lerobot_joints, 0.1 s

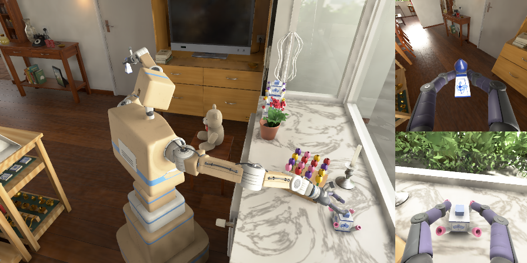R joints 101 67 -127 57 -16 -26 -142, 545 -787 140, 61 -66 -44, -74 -68 0, 38, tips 0 -28 146, 0 27 147. L joints 116 12 67 74 48 10 -12, 319 824 432, -2 90 -43, 100 3 1, 16, tips 0 17 145, 0 -15 146. Torso joints 335. Base. Camera -451 -1017 1110, 50 66 -56, 78 -62 -2
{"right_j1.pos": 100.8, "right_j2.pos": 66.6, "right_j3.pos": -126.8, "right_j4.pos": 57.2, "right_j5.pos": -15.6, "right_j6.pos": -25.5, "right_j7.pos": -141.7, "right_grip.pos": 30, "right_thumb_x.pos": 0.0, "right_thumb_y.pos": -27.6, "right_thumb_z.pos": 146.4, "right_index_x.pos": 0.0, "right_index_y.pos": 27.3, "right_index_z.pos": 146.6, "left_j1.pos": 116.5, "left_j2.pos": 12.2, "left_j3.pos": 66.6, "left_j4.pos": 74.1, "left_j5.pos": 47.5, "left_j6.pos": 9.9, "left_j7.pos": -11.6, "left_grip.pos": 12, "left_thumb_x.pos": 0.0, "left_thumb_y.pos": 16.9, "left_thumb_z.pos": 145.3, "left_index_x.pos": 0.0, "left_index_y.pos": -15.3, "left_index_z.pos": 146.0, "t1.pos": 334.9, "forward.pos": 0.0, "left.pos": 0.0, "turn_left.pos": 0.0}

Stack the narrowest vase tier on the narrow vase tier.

{"right_j1.pos": 99.3, "right_j2.pos": 65.7, "right_j3.pos": -126.8, "right_j4.pos": 55.5, "right_j5.pos": -14.8, "right_j6.pos": -24.7, "right_j7.pos": -141.0, "right_grip.pos": 31, "right_thumb_x.pos": 0.0, "right_thumb_y.pos": -27.8, "right_thumb_z.pos": 146.4, "right_index_x.pos": 0.0, "right_index_y.pos": 27.9, "right_index_z.pos": 146.5, "left_j1.pos": 116.5, "left_j2.pos": 12.2, "left_j3.pos": 66.6, "left_j4.pos": 74.0, "left_j5.pos": 47.5, "left_j6.pos": 9.9, "left_j7.pos": -11.6, "left_grip.pos": 1, "left_thumb_x.pos": 0.0, "left_thumb_y.pos": -4.9, "left_thumb_z.pos": 135.4, "left_index_x.pos": 0.0, "left_index_y.pos": 14.9, "left_index_z.pos": 129.9, "t1.pos": 335.0, "forward.pos": 0.0, "left.pos": 0.0, "turn_left.pos": 0.0}
